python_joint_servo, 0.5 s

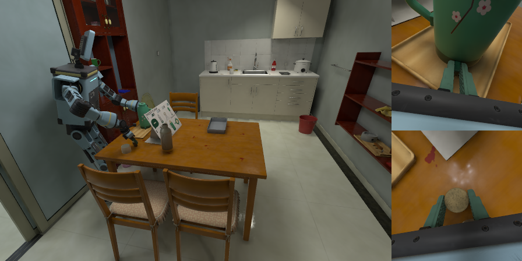R joints 86 64 -119 104 -125 27 26, 426 -329 798, 35 24 -90, 57 -82 0, 41. L joints 38 21 -30 57 -83 70 -98, 479 131 774, 4 -88 -46, -100 -5 0, 11. Torso joints 503. Base. Camera 728 -1796 1564, 13 89 -44, 99 -16 -3
right.servo_j([1.501, 1.109, -2.077, 1.814, -2.176, 0.479, 0.452])
right.gripper.move(0.041)
left.servo_j([0.665, 0.371, -0.527, 0.996, -1.445, 1.229, -1.702])
left.gripper.move(0.011)
torso.move(0.503)
base.move(0.000, 0.000, 0.000)

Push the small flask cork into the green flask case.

right.servo_j([1.754, 1.262, -2.056, 2.019, -1.918, 0.697, 0.238])
right.gripper.move(0.020)
left.servo_j([0.664, 0.371, -0.527, 0.996, -1.446, 1.227, -1.701])
left.gripper.move(0.000)
